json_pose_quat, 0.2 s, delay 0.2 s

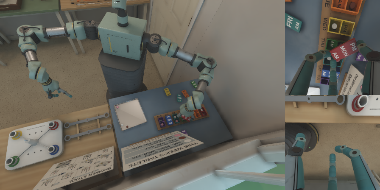R 443 -365 100, 0 0 -100, 1 -100 0, 62, tips 0 -85 146, 13 8 147, -14 8 147. L 368 530 71, -6 4 -100, 36 93 1, 53, tips 0 76 147, 13 -5 146, -14 -5 146. Base. Camera 759 252 959, -47 -4 -88, -22 97 7
{"right": {"position": [0.443, -0.365, 0.100], "rotation": [0.001, -1.000, -0.005, 0.002], "gripper": 0.062, "thumb": [0.000, -0.085, 0.146], "index": [0.013, 0.008, 0.147], "middle": [-0.014, 0.008, 0.147]}, "left": {"position": [0.368, 0.530, 0.071], "rotation": [0.035, -0.184, -0.982, -0.013], "gripper": 0.053, "thumb": [0.000, 0.076, 0.147], "index": [0.013, -0.005, 0.146], "middle": [-0.014, -0.005, 0.146]}, "base": [0.000, 0.000, 0.000]}

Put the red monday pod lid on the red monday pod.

{"right": {"gripper": 0.061}, "left": {"position": [0.282, 0.650, 0.072], "rotation": [0.060, -0.435, -0.898, -0.010], "gripper": 0.039, "thumb": [0.000, 0.054, 0.151], "index": [0.011, 0.007, 0.142], "middle": [-0.012, 0.007, 0.142]}}
